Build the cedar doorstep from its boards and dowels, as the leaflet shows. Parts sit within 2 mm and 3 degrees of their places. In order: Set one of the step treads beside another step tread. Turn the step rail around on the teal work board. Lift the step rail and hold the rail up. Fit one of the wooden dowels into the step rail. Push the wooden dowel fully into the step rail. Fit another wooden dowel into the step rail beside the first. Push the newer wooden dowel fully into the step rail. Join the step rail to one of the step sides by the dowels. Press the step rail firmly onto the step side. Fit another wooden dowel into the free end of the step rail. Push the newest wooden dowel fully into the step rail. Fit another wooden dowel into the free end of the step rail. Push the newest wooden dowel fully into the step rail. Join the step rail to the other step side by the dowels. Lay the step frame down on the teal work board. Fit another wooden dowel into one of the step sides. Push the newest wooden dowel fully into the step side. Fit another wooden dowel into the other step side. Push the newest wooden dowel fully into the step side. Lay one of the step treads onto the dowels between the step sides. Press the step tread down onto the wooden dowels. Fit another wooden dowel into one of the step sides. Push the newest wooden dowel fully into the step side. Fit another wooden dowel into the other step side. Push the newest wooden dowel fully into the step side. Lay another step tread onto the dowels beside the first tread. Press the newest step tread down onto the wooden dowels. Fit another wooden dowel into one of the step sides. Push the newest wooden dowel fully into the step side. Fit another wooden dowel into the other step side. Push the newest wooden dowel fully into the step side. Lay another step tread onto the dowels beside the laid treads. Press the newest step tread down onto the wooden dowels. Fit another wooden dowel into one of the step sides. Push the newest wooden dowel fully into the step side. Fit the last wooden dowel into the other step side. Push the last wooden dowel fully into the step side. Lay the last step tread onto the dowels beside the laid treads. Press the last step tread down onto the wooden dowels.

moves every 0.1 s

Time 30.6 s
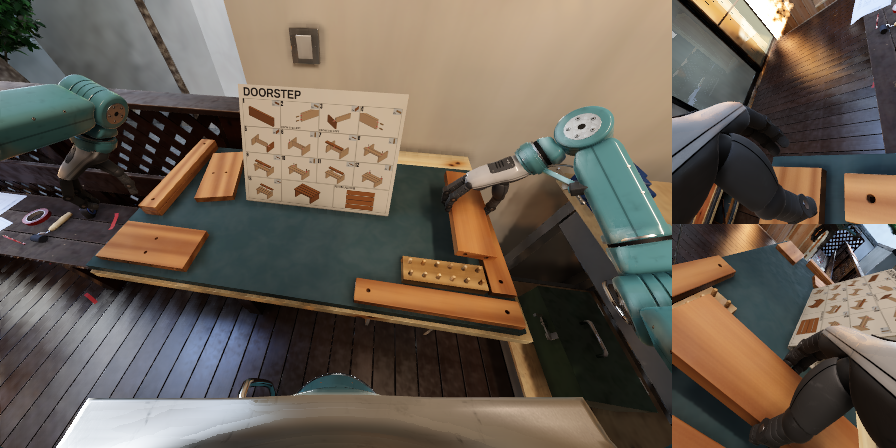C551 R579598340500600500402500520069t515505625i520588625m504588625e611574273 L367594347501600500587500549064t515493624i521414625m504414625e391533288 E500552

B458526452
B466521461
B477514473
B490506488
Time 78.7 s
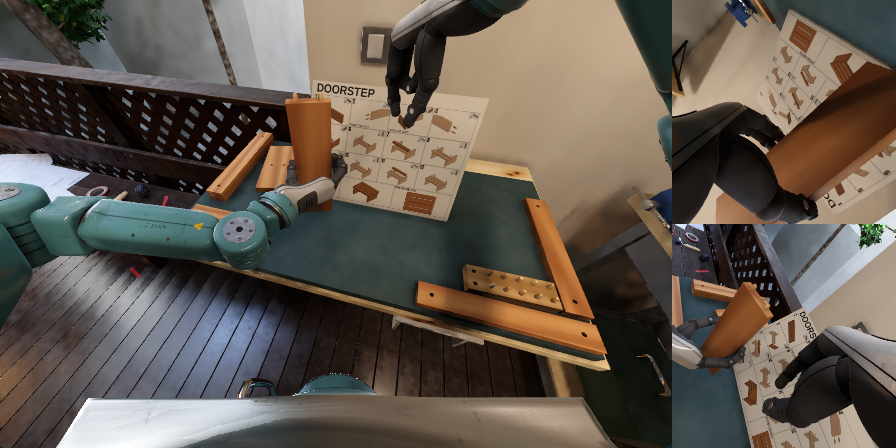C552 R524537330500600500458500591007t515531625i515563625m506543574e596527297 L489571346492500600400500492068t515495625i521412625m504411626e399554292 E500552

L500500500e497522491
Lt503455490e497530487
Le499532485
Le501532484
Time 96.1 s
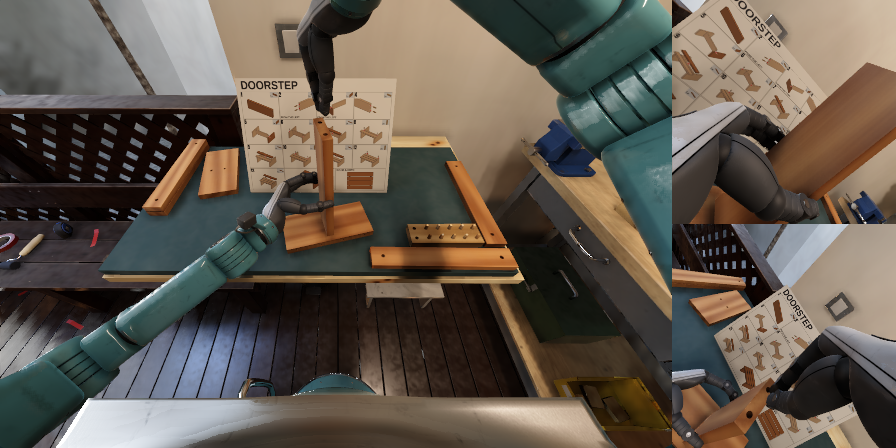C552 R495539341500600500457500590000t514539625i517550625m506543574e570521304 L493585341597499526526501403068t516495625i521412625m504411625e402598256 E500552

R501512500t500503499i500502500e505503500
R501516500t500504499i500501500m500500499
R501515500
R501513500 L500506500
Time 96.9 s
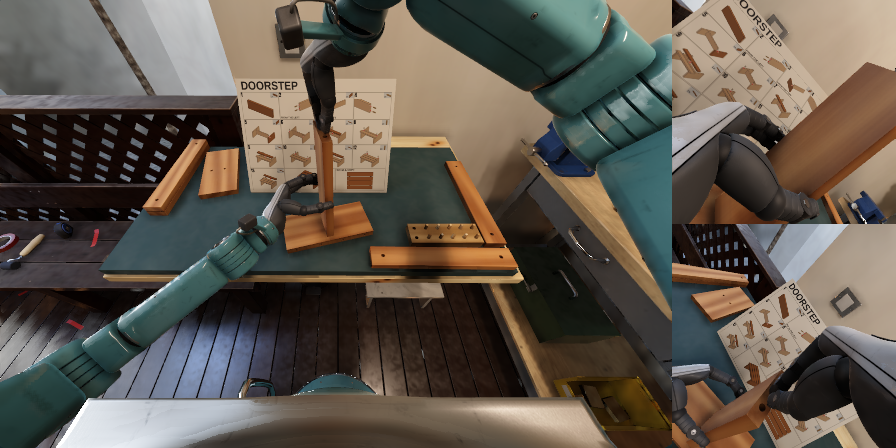C551 R495546341499600501457499590000t514540624i518550625m506544572e573525305 L493586341597499526526501403068t517495625i521411625m504411625e403598255 E500552

R501521502i501500499 Lt498455490m501517497
R501522503t501506498i501498499m500500498
Rt501506498i501497498m500500497
Rt501507498i500496498m500500497
Rt501508498m500500497
Ri500495498m500500497
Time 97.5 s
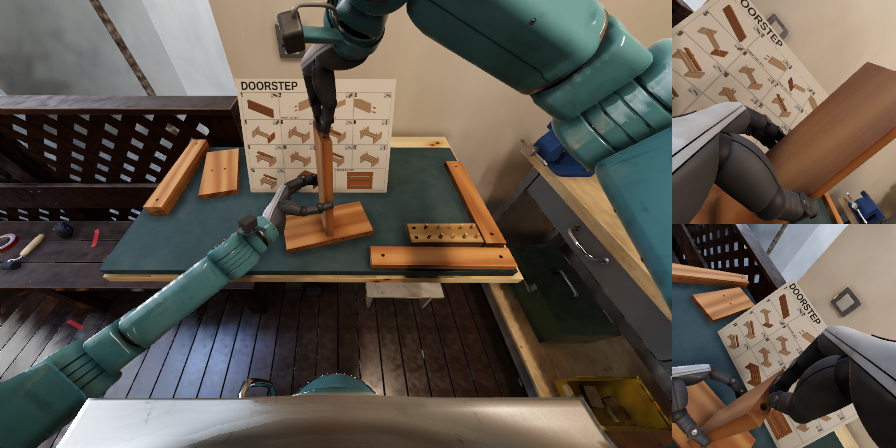C551 R495547341498600501457499590000t514540623i518550625m506544569e573526305 L493586341597499526526501403068t517494625i522411625m505411625e403599256 E500552

Rt502509499m500500497
Rm500500497
R500515504m500501498 L500504501
R500506504t502506499i500498499m500501500 L500499501
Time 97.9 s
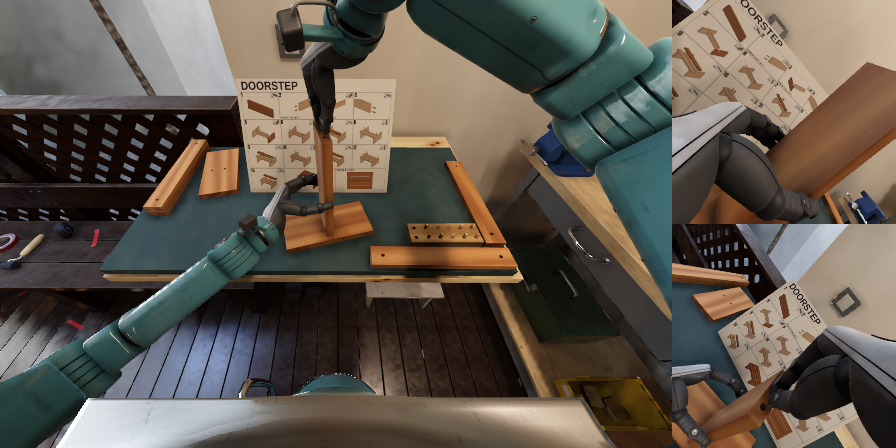C551 R495546341499600500457499590000t513541624i518549625m506544565e573525305 L493586341597499526526501403068t516494625i522411625m505411625e403598256 E500552

R501494503t502504499i500499500m500500502 L500497501
R502480502t502499500i499505501m500499505 L500498500
R507473499t501494500i498511501m500500506
R517482496t501491500i498512500m500500506
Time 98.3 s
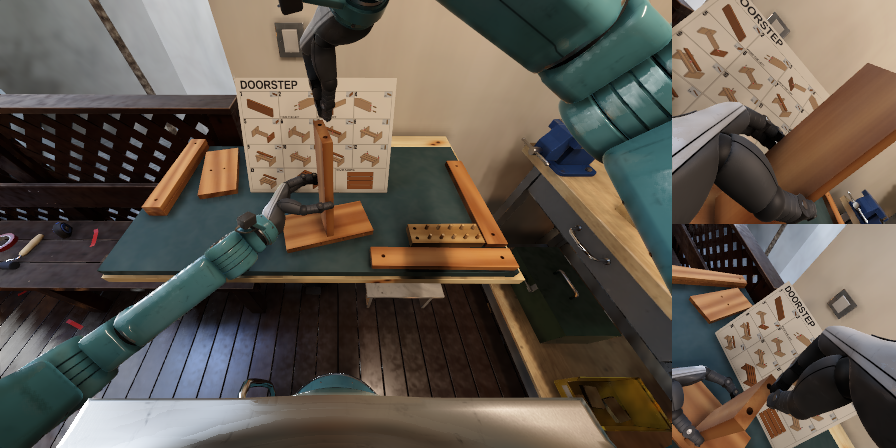C552 R496540341500600500457500590000t515538625i517553626m506544569e572521304 L493585340597500526526499403068t513494624i521411625m504411625e402597255 E500552

R531492495i498509499m500500505
R544498493t500496500
R554500491e548507486
R560500489i500501500e552506480 Lt502456491i500531496
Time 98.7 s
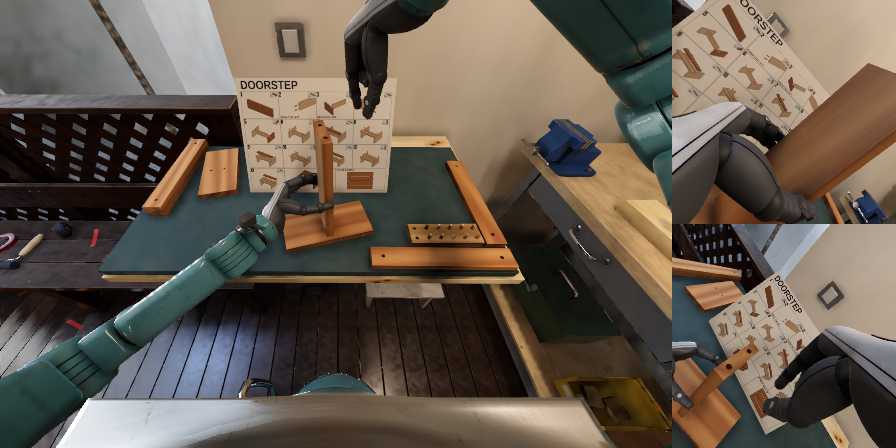C552 R511538338500600500457500590006t515532625i515561625m506544574e588523300 L493585340597500526526499403068t513494624i521411625m504411625e402597255 E500552

R563500489
R563501489
R559504490
R553510491 Lt503455491m500517498
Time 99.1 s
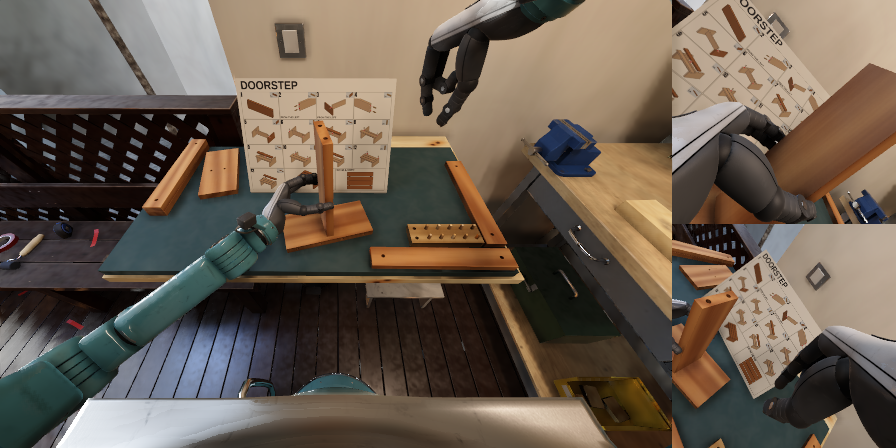C552 R540538333499600501457499590007t515531625i516562625m506544574e609528288 L493585340597500526526499403068t513495624i521412626m505411625e402598255 E500552

R542522493
R530536495
R519548497 Lt504455490
R511557498e517522477
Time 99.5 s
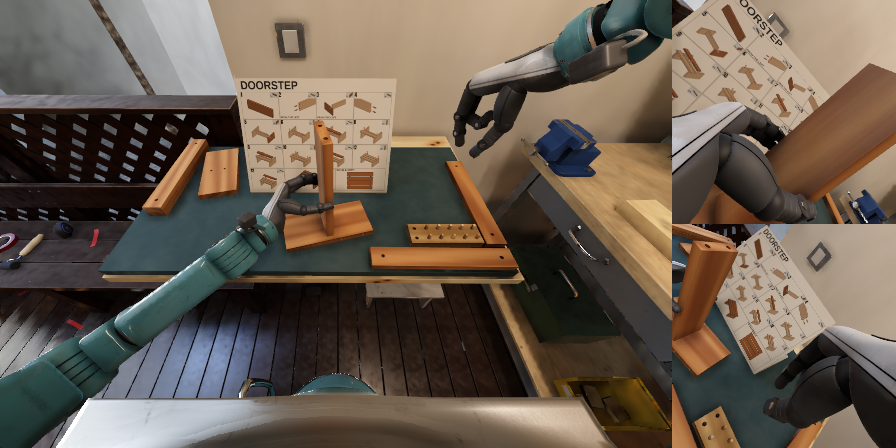C552 R554553331500600500457500590007t515531625i516562625m506544574e621537276 L493585340597500526526500403068t513495624i522412626m504411625e402598255 E500552

R506562499e513521479
R505564499e511521480
R506564499e508520482
R506564499e506520484 Lt505455490m500517497
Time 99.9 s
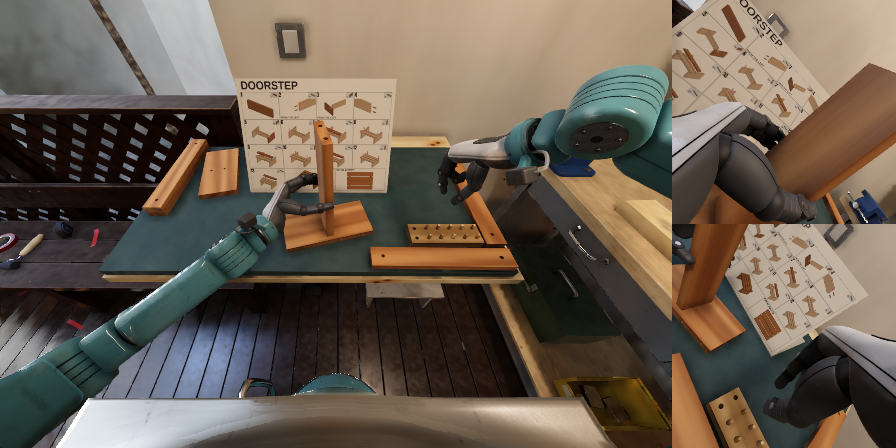C552 R557580330500600500457500590007t515531625i516562625m506544574e626546267 L493585340597500526526500403068t514495624i522412626m504411625e402598255 E500552

R505560499e504517487
R505554499
R504543499
R503530499
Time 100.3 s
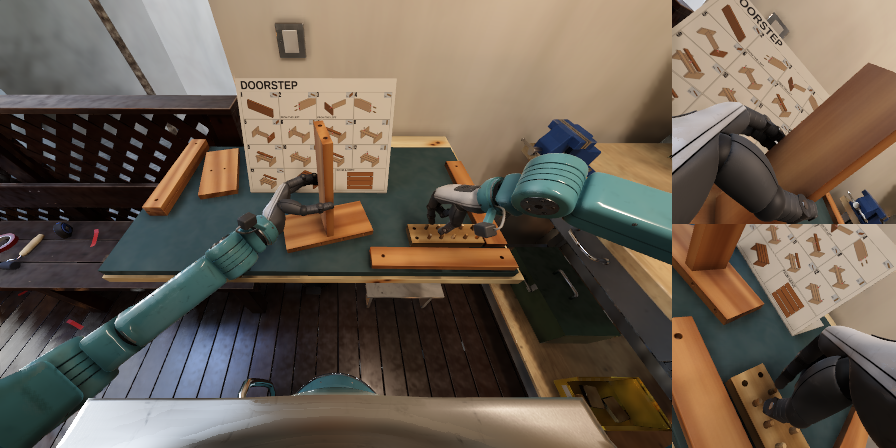C552 R559601330500600500457500590007t515531625i516562625m506544574e627553263 L493585340597500526526500403068t515495624i522412626m504411625e402598255 E500552

R502518499
hold
hold
R500500500
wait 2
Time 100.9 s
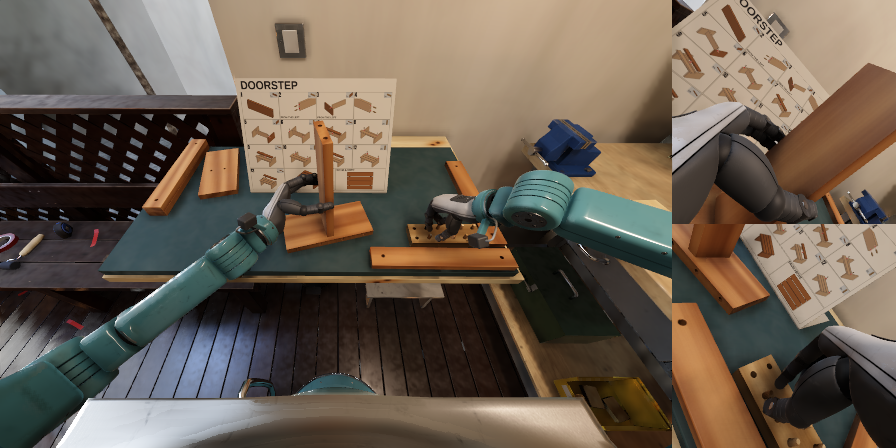C552 R560607329500600500457500590007t515531625i516562625m506544574e627554262 L493585340597500526526500403068t515495624i521412626m504411625e402598255 E500552

R499504502
R498508504500501500500 Lt506455490
R498510503
R499509501
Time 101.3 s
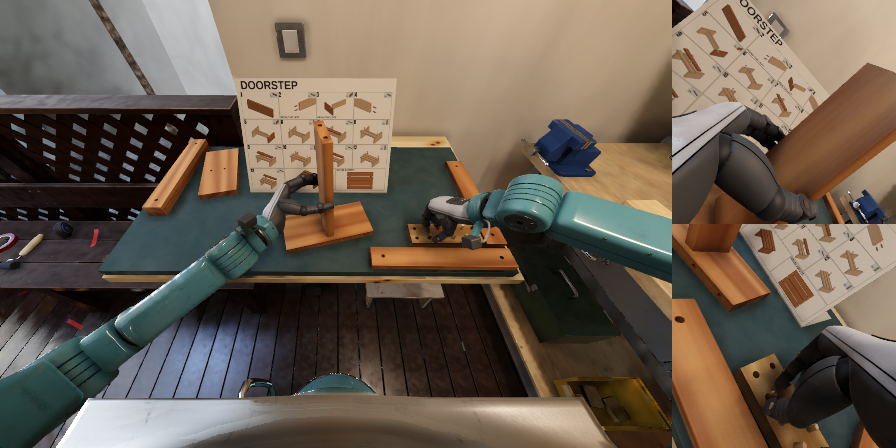C552 R559611331500600500458500591007t515531625i516562625m506544574e626556263 L493586340597500526526500403068t516495625i521412626m504411625e402598255 E500552

R500505500501500500500
hold
hold
Rt500504500i500498500
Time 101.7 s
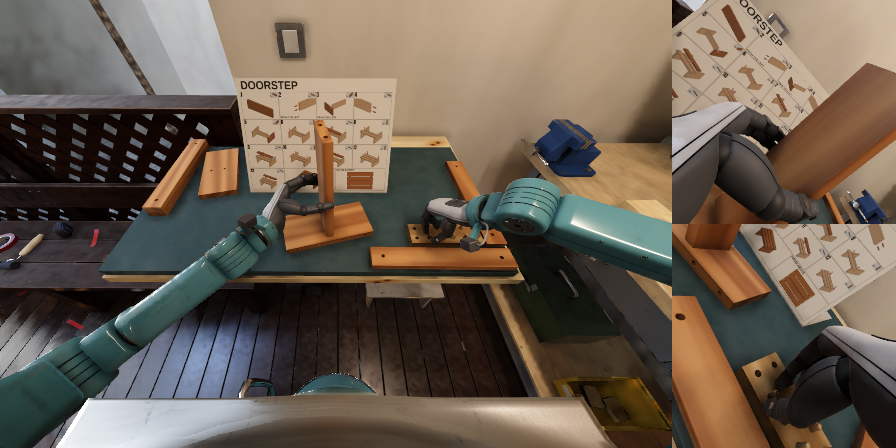C552 R559611331500600501458499591007t515531625i516562625m506544574e626557263 L493585340597500526526500403068t516495625i521412626m504411625e402598255 E500552

Rt500506500i500496501
Rt500506500
Rt500506500i500495500
Rt500505500i501492500
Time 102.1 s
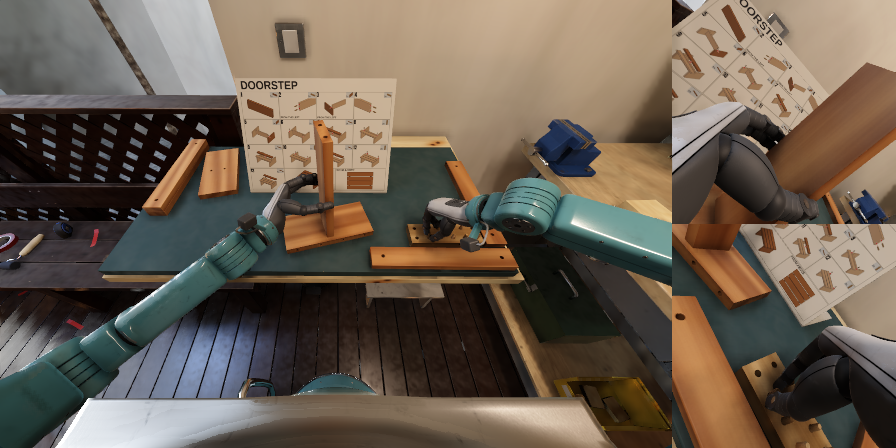C552 R559611331500600501458499591000t515537625i516558626m506544574e626557263 L493585340597500526526500403068t516495625i521412626m504411625e402598255 E500552

Rt500501499i501494499
Rt501505498i501494498m500500499
Rt501509497i501492497m500500497
Rt501510497
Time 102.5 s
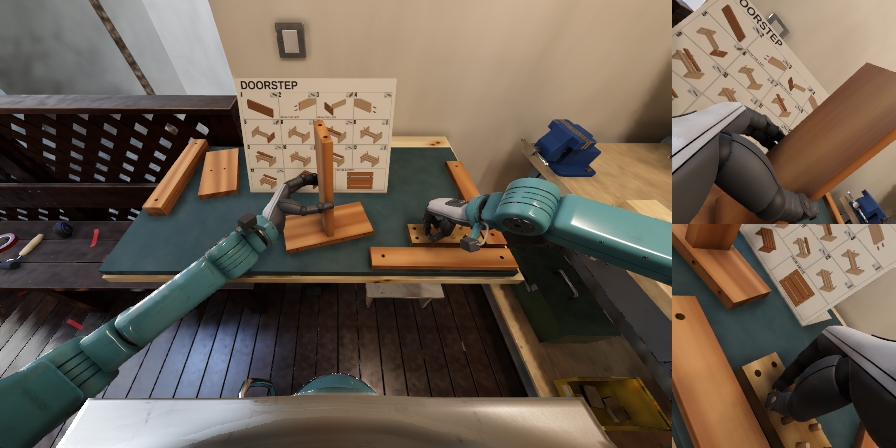C552 R559611331500600501458499591000t515537625i516556626m506544572e626557263 L493585340597500526526500403068t516495625i521412626m504411625e402598255 E500552

Rt501510497m500500497
Rt501509497m500500497
Rm500500497
hold
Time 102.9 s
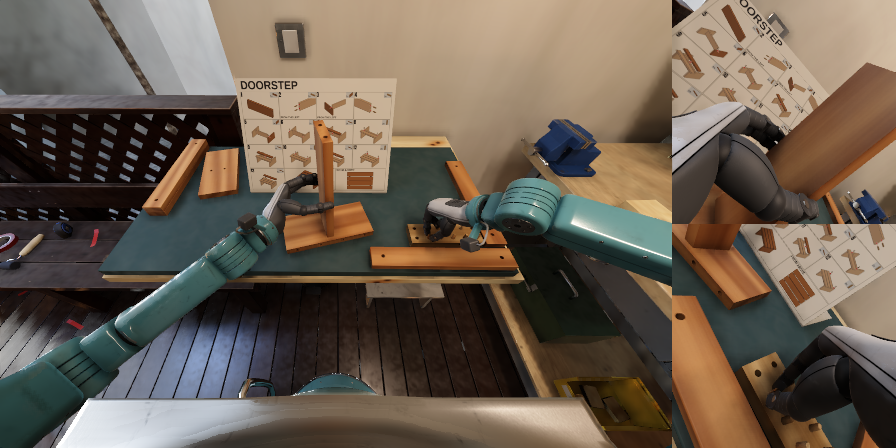C552 R559611331500600501458499591000t515538624i516556626m506544569e626557263 L493585340597500526526500403068t516495625i521412626m504411625e402598255 E500552

Ri501492497m500500497
hold
R500499500
R500495500m500500497
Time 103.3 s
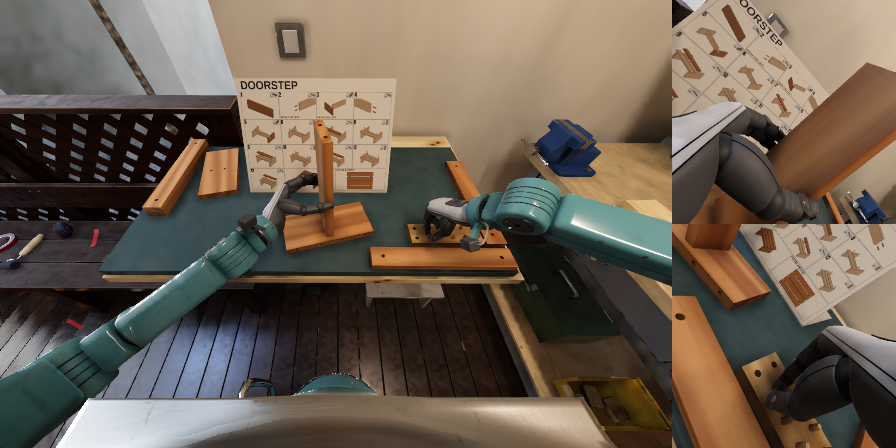C552 R559611331500600501458499591000t515538624i516556626m506544566e626556263 L493585340597500526526500403068t516495625i521412626m504411625e402598255 E500552

R500491500
R500490500
R500490500
R500489500
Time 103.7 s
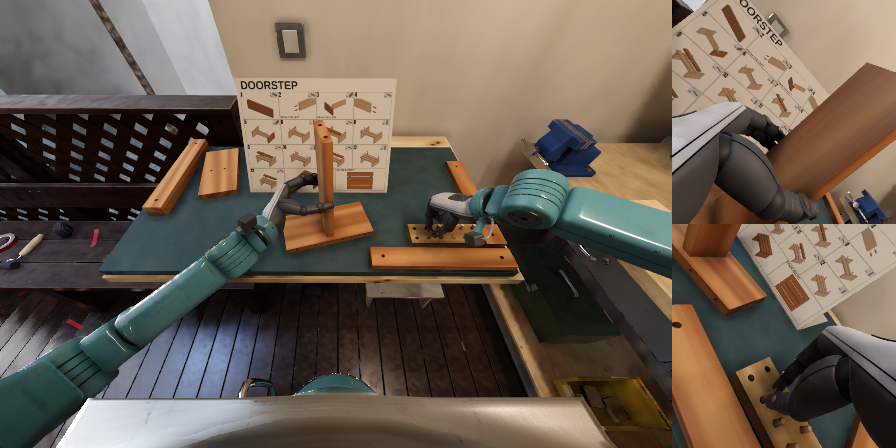C552 R559607331500600501458499591000t515538624i516556626m506544564e627555263 L493585340597500526526500403068t516495625i521412626m504411625e402598255 E500552

R499485500
R496477501
R490468502
R480461505
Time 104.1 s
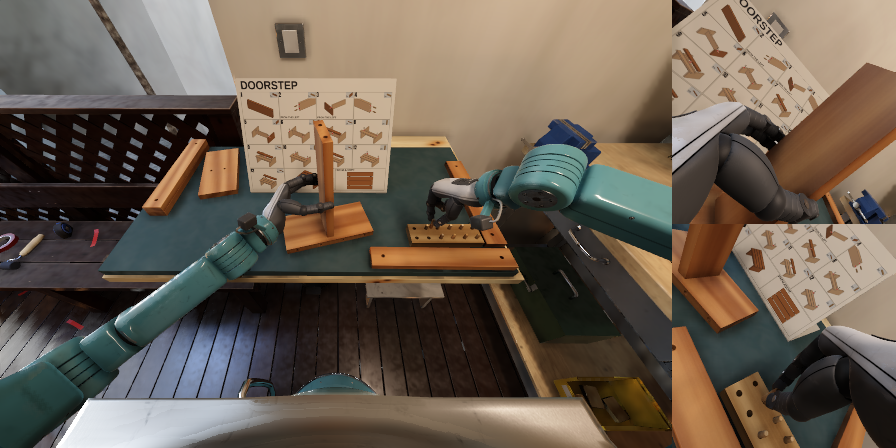C552 R556596332500600501458499591000t515538624i516556626m506544564e626553265 L493585340597500526526500403068t516495625i521412626m504411625e402598255 E500552

R473456507
R469452509e479487535
R467450509e475482537
R466450508
